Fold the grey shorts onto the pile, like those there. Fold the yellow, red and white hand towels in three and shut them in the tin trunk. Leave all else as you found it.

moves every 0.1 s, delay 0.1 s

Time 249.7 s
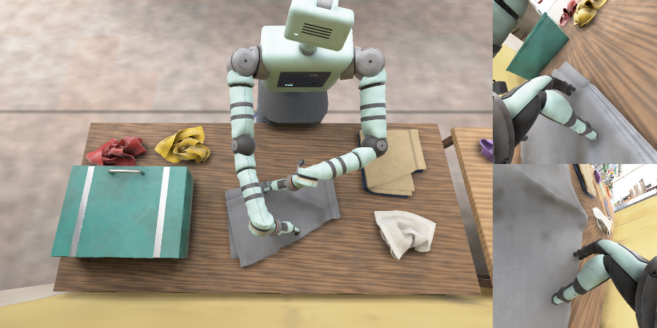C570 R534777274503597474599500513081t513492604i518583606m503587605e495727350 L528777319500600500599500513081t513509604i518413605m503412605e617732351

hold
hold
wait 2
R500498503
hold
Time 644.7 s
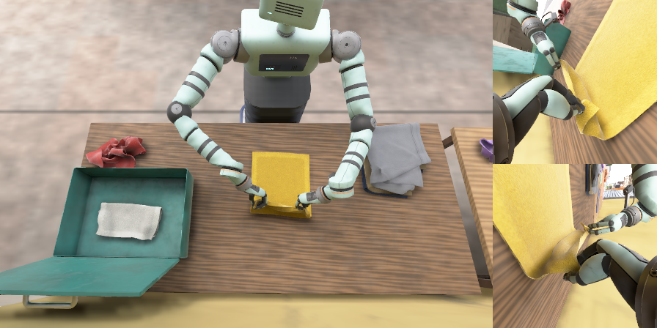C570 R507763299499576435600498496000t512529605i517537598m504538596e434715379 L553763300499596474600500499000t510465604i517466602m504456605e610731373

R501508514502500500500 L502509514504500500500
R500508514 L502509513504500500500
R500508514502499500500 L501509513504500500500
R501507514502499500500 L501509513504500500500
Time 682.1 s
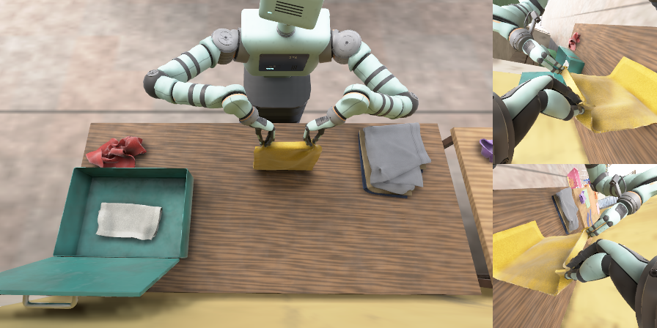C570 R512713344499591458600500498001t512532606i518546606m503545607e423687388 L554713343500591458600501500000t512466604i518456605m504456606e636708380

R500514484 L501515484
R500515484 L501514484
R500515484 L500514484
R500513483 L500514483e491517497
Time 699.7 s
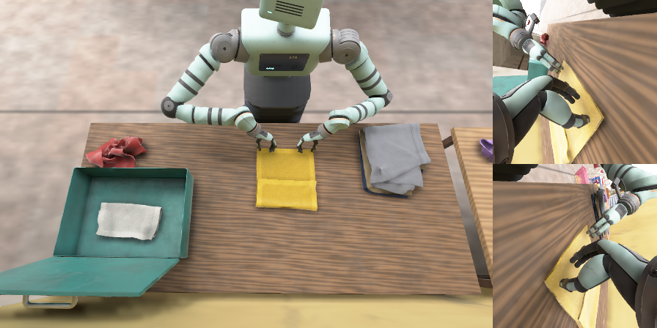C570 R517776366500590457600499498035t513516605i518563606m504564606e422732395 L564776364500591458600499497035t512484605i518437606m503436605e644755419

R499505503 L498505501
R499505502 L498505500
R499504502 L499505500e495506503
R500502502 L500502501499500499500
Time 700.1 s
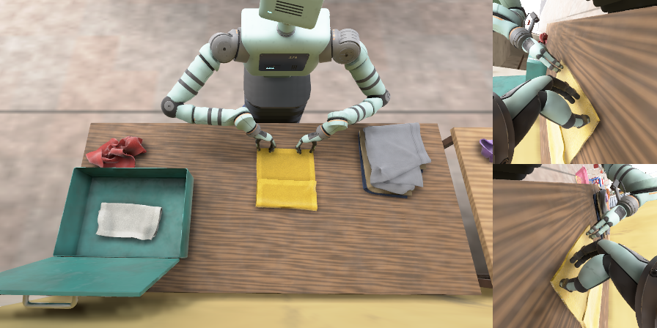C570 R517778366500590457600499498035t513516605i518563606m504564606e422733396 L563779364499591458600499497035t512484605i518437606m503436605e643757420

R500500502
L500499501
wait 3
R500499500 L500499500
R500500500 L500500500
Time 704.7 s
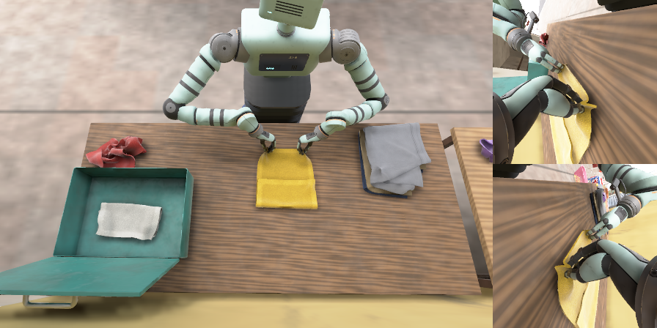C570 R519774364500590457600499497001t513533605i520547603m504546607e424731392 L560773362500590457600498496000t513465605i518452604m503455607e642754413

R500489498 L500489498
R500490498500501500500 L500490498
R500491499 L500491499
R500493500 L500494500
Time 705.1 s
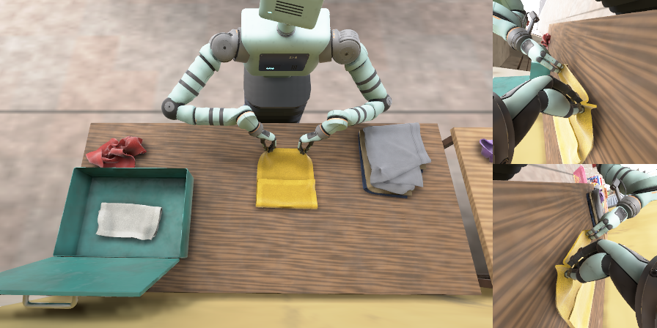C570 R519769363500591458600499496001t513533605i520547603m504546607e424728391 L560769361500591458600498496000t513465605i518452604m503455607e642752410

L500496500
hold
hold
hold
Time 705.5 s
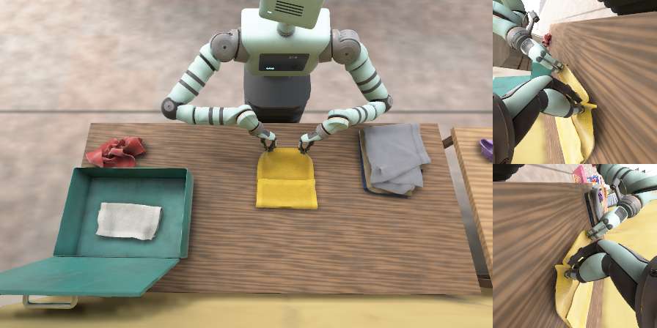C570 R519768363500591458600499496001t513533605i520547603m504546607e424728391 L560768360500591458600498496000t513465605i518452604m503455607e642751410

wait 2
L499499501
hold
L500499501
hold
R500499501 L500499501
R500499500501500500500 L500498500
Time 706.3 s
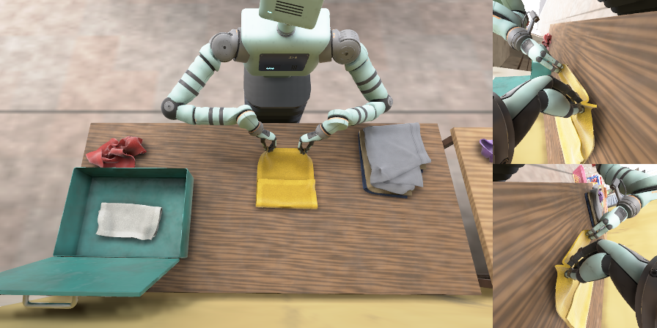C570 R519768363500591458600499496001t513533605i520547603m504546607e424728391 L560768360500591458600498496000t513465605i518452604m503455607e642751410

R499495498502500500500 L500494498501500500500
R499489495502500500500 L500489495502500500500
R500485491503500500500 L500486492504500500500e498491486
R501483489505500500500 L500483490505500501500e497489483
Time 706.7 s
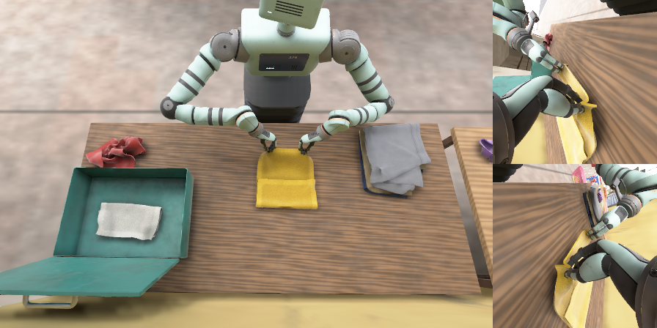C570 R519765361500592461600499496001t513533605i520547603m504546607e424724389 L560765358500592461600499496000t513465605i518452604m503455607e642748406

R500482488505500500500 L500482489505500500500e498487482
R500483487505500500500 L500483488505500500500
R500484486505500500500 L500484487504500500500
R500485486505500500500 L500486487504500500500
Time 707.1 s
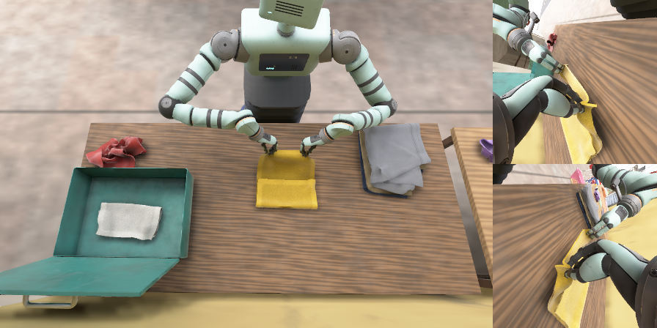C570 R519758355500595469600499496001t513533605i520547603m504546607e426716385 L560758352499595468600499496000t513465605i518452604m503455607e641742398

R500486486505500500500 L500487487505500500500
R500488486504500500500 L500488486504499500500
R500489485503500500500 L500488485503499500500
R500489484502500500500 L500489484502500500500
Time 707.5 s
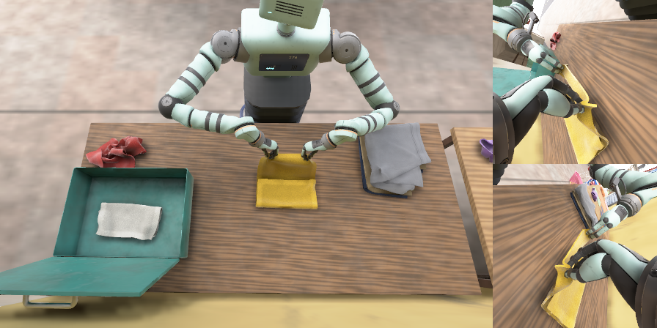C570 R519753348500597475600499496001t513533605i520547603m504546607e428712383 L560753346500597475600499496000t513465605i518452604m503455607e639737392

R500489483502500500500 L500489483502500500500
R499490482502500500500 L500489483502500500500
R499491482 L500491483
R500493482502501500500 L500493482501500500500
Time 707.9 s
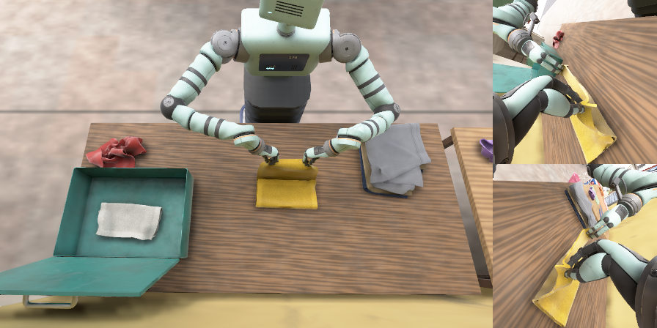C570 R519750340500598478600499497001t513533605i520547603m504546607e431710380 L560749338500597478600499496000t513465605i518452604m503455607e636733387

R500495483503501500500 L500494483502500500500
R500497484503500500500 L500496484503500500500
R500500484504500500500 L500501484505500500500
R500504484505500500500 L500505485506500500500
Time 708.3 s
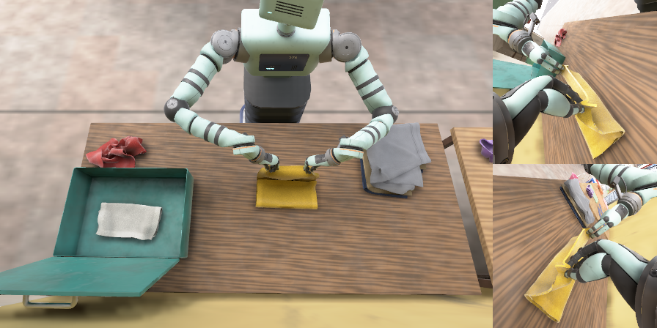C570 R519749332500599484600500496000t513533605i520547603m504546607e435710377 L560749330500599483600500496000t513465605i518452604m503455607e631730382

R499509484506500500500 L499508485506499500500
R500511485506500500500 L500511486506500500500
R500513486506500500500 L500513486506500500500
R500514487506500500500 L500513486506500500500
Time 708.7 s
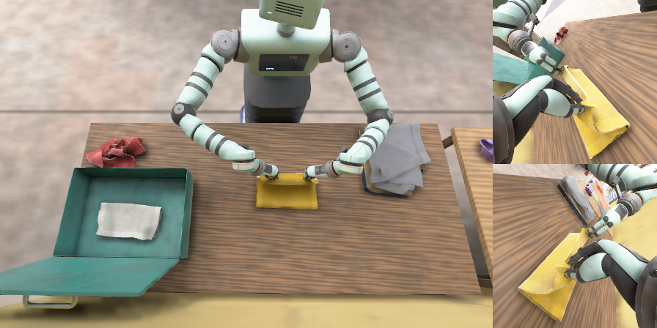C570 R519754325500600494600500496000t513533605i520547603m504546607e441713374 L560754324499600494600500496000t513465605i518452605m503455607e625730379

R500514487506501500500 L500513486506500500500
R499513486506501500500 L499513487506500500500
R499513486504500500500 L499513487
R500512487 L500512487
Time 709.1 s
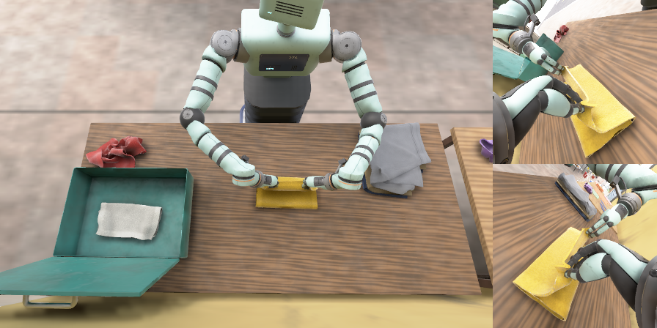C570 R519761319500600503600500496000t513533605i520547603m504546607e449716372 L560761317499600502600501495000t513464605i518452605m503455607e618730375

R500512488 L500511488500499500500
R500512488 L500511489
R500512488 L500512488
R500512489500500500500 L500512488
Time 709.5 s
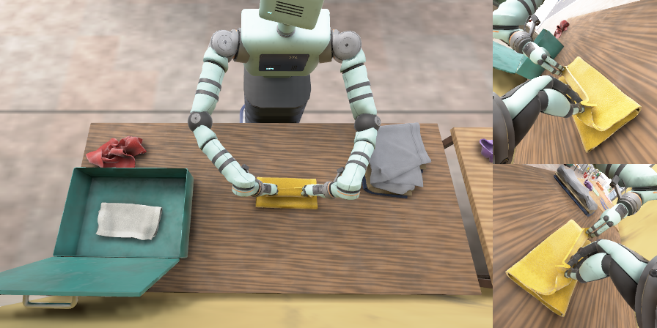C570 R519767312500600503600500496000t513533605i520547603m504546607e456719370 L560767311499600503600501496000t513464605i518452605m503455607e612730373

R499512490 L499511489
R499511490 L500510491500500499500
R500508492500501501500 L500508493
R500505495 L500505496500500500500
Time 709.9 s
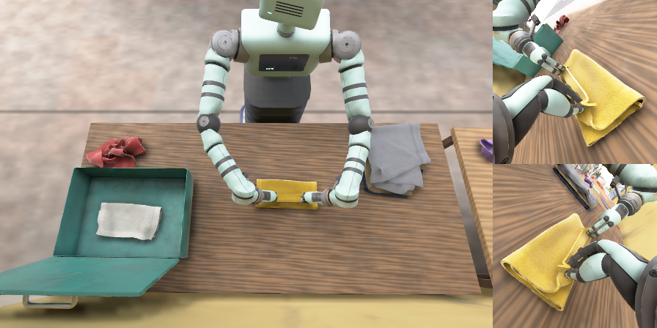C570 R519773308500600504600500496000t513533605i520547603m504546607e463721369 L560772306500600503600501496000t513464605i518452605m503455607e604728371

R500501499 L500502499
hold
hold
hold
hold
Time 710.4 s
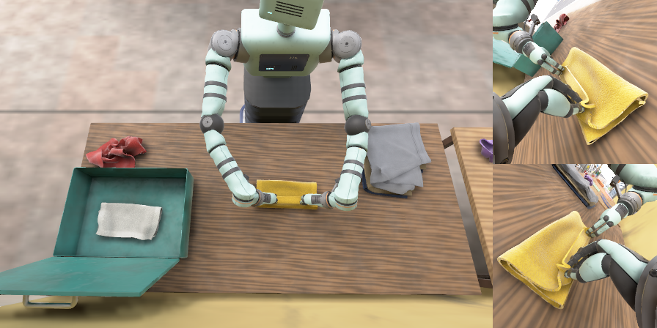C570 R519774307500600504600500496000t513533605i520547603m504546607e464721369 L560773305499600503600501496000t513464605i518452605m503455607e603728370

hold
hold
L501497503
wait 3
R499495505 L499496505
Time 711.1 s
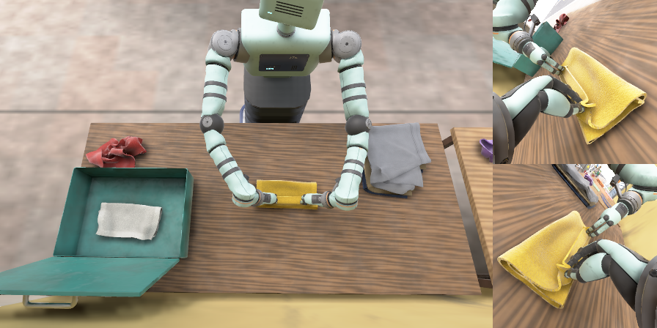C570 R519774307500600504600500496000t513533605i520547603m504546607e464721369 L560773306499600503600501496000t513464605i518452605m503455607e603728370

R499492508 L500493508
R500493509 L500493509
R500495509501499500500 L500495509
R500497508502499500500 L500497508502500500500
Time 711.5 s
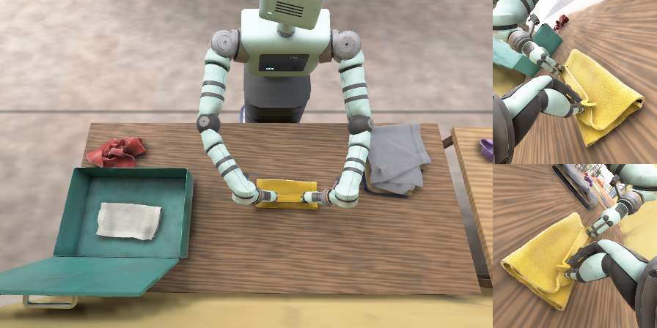C570 R518772309500600504600501496000t513533605i520547603m504546607e460721370 L560771308500600503600500496000t513464605i518452605m503455607e608730372

R500499508504500500500 L500500508504500500500
R499501507505500499500 L500502508505500500500
R499502507504500499500 L500502507505500500500
R500501505502500500500 L500501505
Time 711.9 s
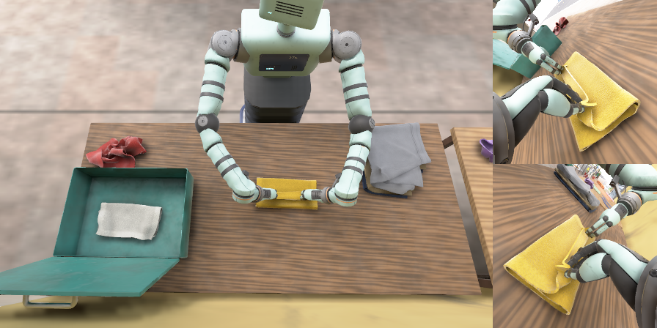C570 R518772312500600509600500496000t513533605i520547603m504546607e460722370 L560772311500600509600500496000t513464605i518452605m503455607e607730372

hold
hold
L500498502
Lt501480490i499503499m501503497
Lt496512500i499490501m501491500
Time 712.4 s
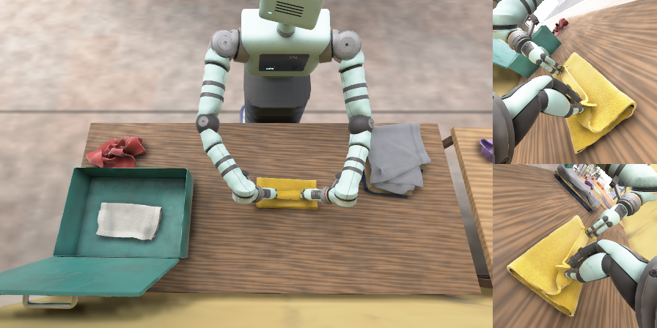C570 R519773313500599510600500496000t513533605i520547603m504546607e460722370 L560773312500599510600501496000t513464605i518452605m503455607e607730372

Lt494521502
Lt494525502i500491500m500490500
Lt495527500m500489501
Lt496521498m500488501
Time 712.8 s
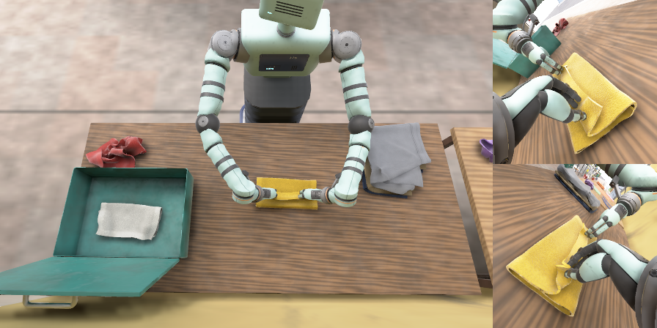C570 R519773313500599510600500496000t513533605i520547603m504546607e460722370 L560773312500599510600501496028t508484606i518442605m504445607e607730372

Lm500488500
Lm500488499
Lm500488499
Lm500487499
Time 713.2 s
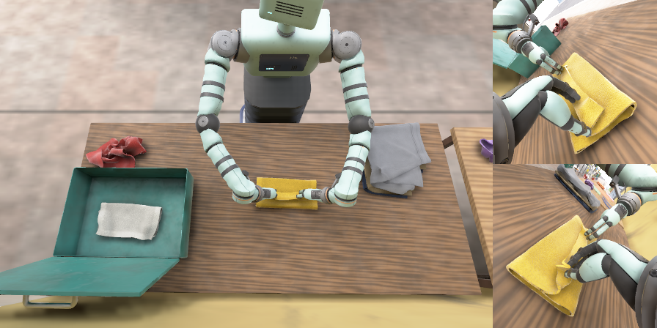C570 R519773313500599510600500496000t513533605i520547603m504546607e460722370 L560773312500599510600501496053t505500604i518440605m504431607e607730372

Lm500488498
Lm500492499
hold
Rt501521490i498502502m499496497
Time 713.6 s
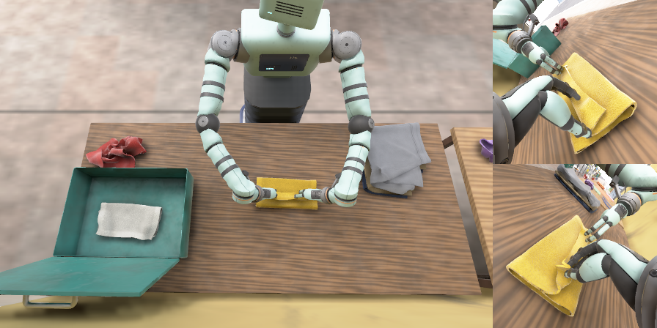C570 R519773313500599510600500496000t513533605i520547603m504546607e460722370 L560773312500599510600501496060t505501604i518440605m504418605e607730372

Rt496489500i498513502m499508500
Rt494477501
Rt493474502m501510500
Rt494472499m501511500
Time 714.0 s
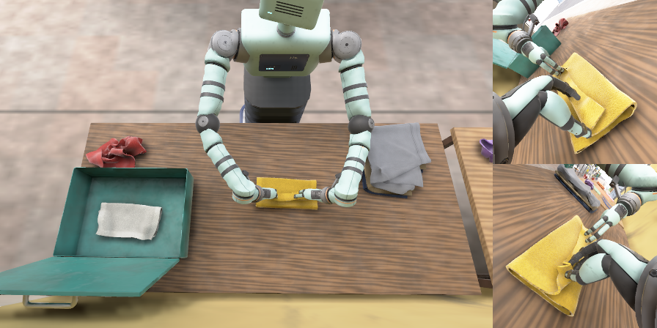C570 R519773313500599510600500496013t511528605i518556605m503551607e460722370 L560773312500599510600501496060t505501604i518440605m504417605e607730372

Rt496482498m500512500
Rt498488498m500513500
Rm500513500
Rm500513499
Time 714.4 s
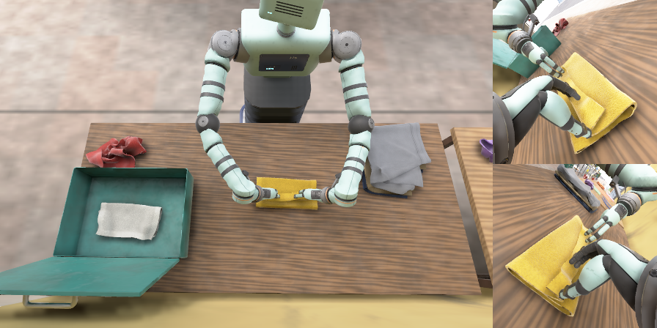C570 R519773313500599510600500496050t505500604i518560605m504567607e460722370 L560773312500599510600501496060t505501604i518440605m504417605e607730372

Rm500513499
Rm500511499
hold
Rm500503499
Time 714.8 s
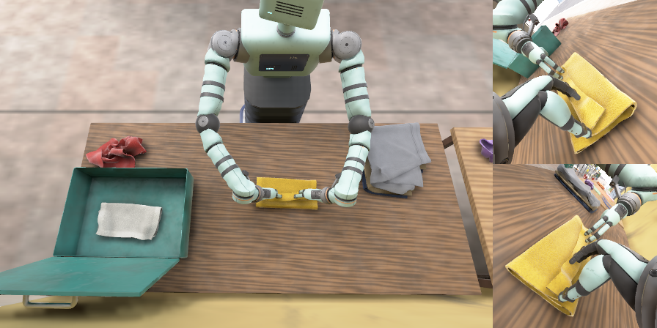C570 R519773313500599510600500496059t505499604i518560605m504581606e460722370 L560773312500599510600501496060t505501604i518440605m504417605e607730372

L500497501499500499500
R500494497496500500500 L500494497496500499500
R500490492492500500500 L500490493492501500500
R500488492490500500500 L500488492490501500500
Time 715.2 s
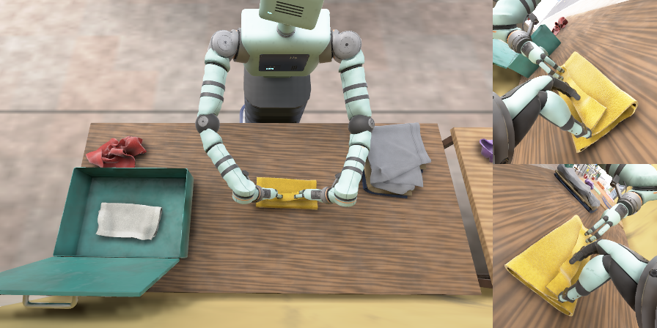C570 R519772312500600508600500496060t505499604i518560605m504583605e460722370 L560772311501600508600500496060t505501604i518440605m504417605e608730372

R499487494490500500500 L500487493490500500500
R498486495491500500500 L501486495491500500500
R498485495491500500500e493492500 L502485496491500500500
R498484496491500500500 L502484496491500500500
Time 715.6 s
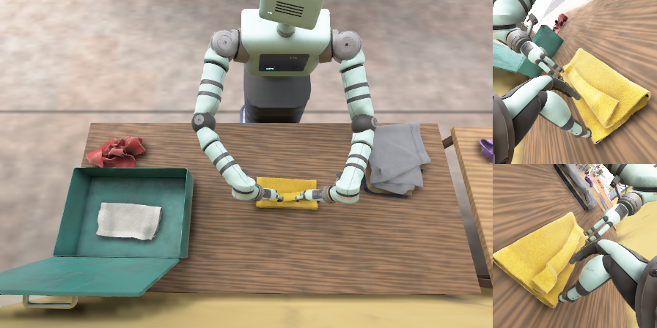C570 R518766307500600492600500496060t505499604i518560605m504583605e455718370 L560766306501600492600499495060t505501604i518440605m504417605e611729373

R498484498492500500500 L502484498492500500500
R498489500495500500500 L501489500
L501495501498500500500
hold
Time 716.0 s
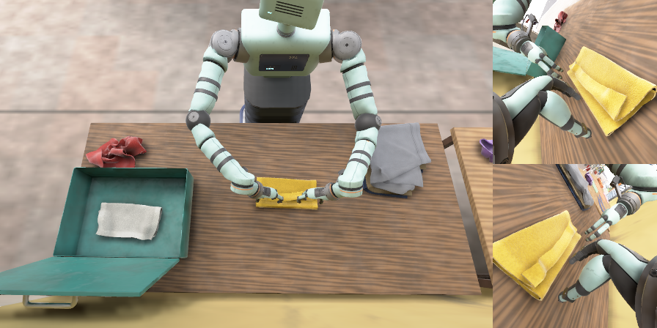C570 R517761306500598483600500496060t505499604i518560605m504583605e452717371 L561761305501599483600499496060t505501604i518440605m504417605e614729373

hold
hold
hold
R502499507t508503500i500513500m500495500 L497499507t508498500i500487500m500505500
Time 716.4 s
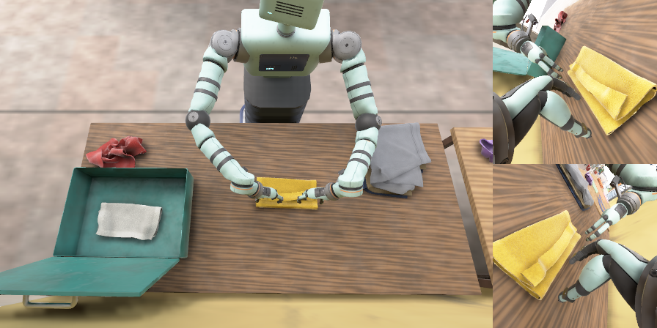C570 R517761305500598483600500496060t505499604i518560605m504583605e452717371 L561761305501598482600499495060t505501604i518440605m504417605e614729374

R503501513 L493501513t508495500m500506500
R504502517t506504500m500495500 L491503517t507494501i500495500m500502500
R505504519t502505500m500495500 L491504518501500501500t503500500i500496500m500501500
R505506519m500495500 L492506518t501497500m500505500
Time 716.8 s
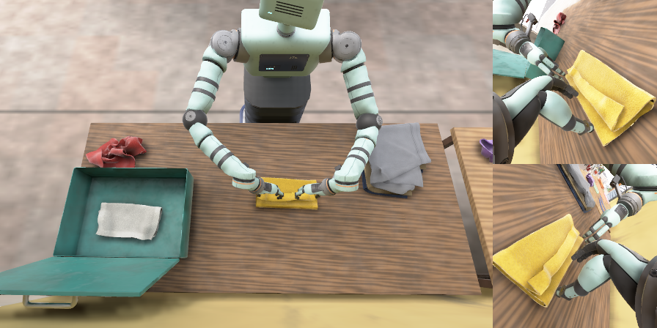C570 R519763312500598483600500496059t512503604i518572605m504577605e448718372 L557763311500598483600499496058t513496605i518430605m504421605e617733376

R504508517t501505500i499499500m500499500 L492508517m500505500
R503510515t500501500i499500500m500497500 L494509515m500505500
R503510513 L495510514500499500500t500488500i499508500m500503500
R502510512500500499500i500501500 L497511512t499500500i499500500m500501500
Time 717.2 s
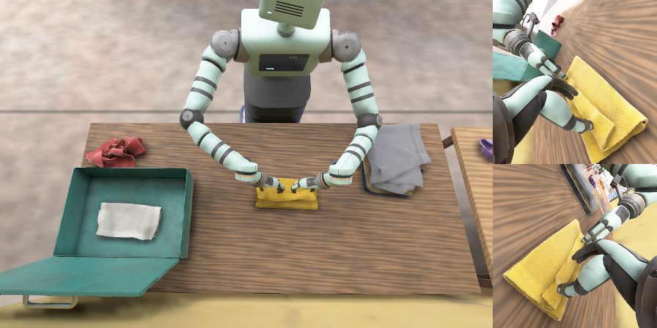C570 R521768318500598483600500496054t513506604i517572605m504574605e445720374 L554768317500599483600499496053t513493605i518429606m504427605e619737379

R500511510 L498511510t500502500i500499500
R500512508 L499512508
R500514507 L500513507
R500512505 L500511504i500499500
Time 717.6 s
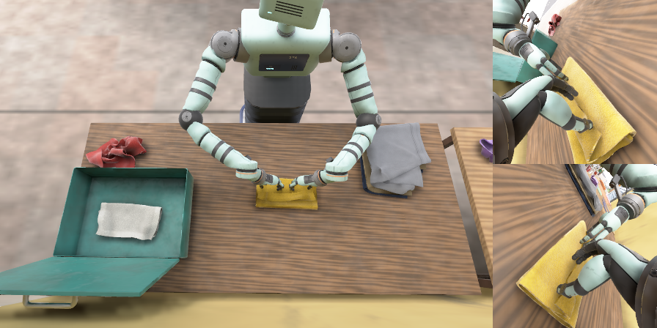C570 R521774321500598483600499496054t512506604i517573605m504573605e444724376 L554774321500599483600499497054t513494605i518428606m504427605e620741382

R500508503 L500509503
R500503502
hold
hold
